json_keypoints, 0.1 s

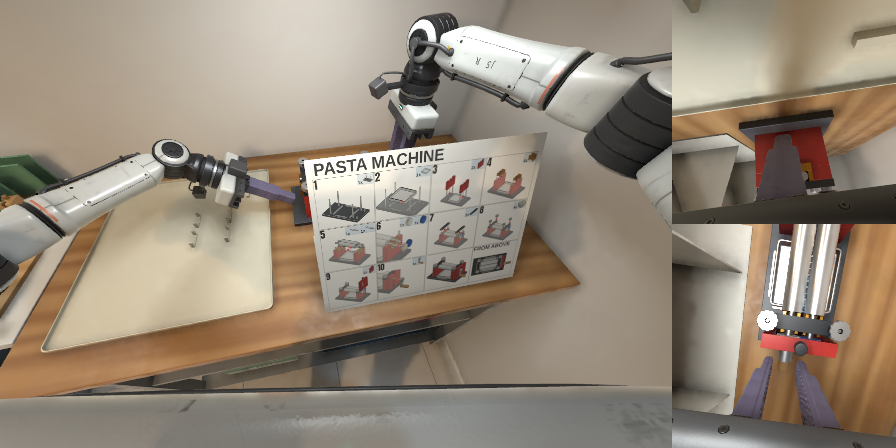R 606 -155 111, -1 3 -100, 99 17 0, 33. L 570 113 47, 13 -81 -57, 99 16 -1, 0. Base. Camera 145 -1 490, 61 -1 -80, -2 -100 0
{"right": {"points": [606.5, -158.7, 231.1, 579.6, -159.1, 111.2, 631.6, -150.2, 111.1]}, "left": {"points": [554.3, 210.6, 115.3, 579.6, 115.0, 46.5, 559.9, 111.8, 46.6]}, "base": [0.0, 0.0, 0.000]}

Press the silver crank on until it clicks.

{"right": {"points": [606.6, -158.8, 279.3, 571.3, -160.6, 159.4, 640.1, -148.8, 159.3]}, "left": {"points": [549.2, 242.1, 147.5, 594.7, 149.9, 78.8, 535.5, 140.1, 78.9]}, "base": [0.0, 0.1, 0.000]}
